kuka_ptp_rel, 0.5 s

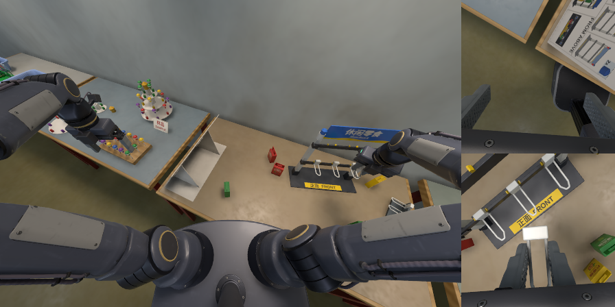R joints 56 3 15 108 -19 43 7, 342 -502 305, 22 -14 -97, -63 -78 -3, 23. L joints 18 3 -2 93 -19 78 -17, 370 411 401, 0 0 -100, 0 -100 0, 110. Torso joints 566. Base. Head 0 54. Camera 44 0 830, 58 0 -81, 0 -100 0

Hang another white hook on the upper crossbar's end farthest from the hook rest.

R: PTP_REL {A1 -6.34, A2 3.79, A3 6.53, A4 -4.14, A5 1.73, A6 -1.10, A7 -20.04}
R: GRIP(17.3)
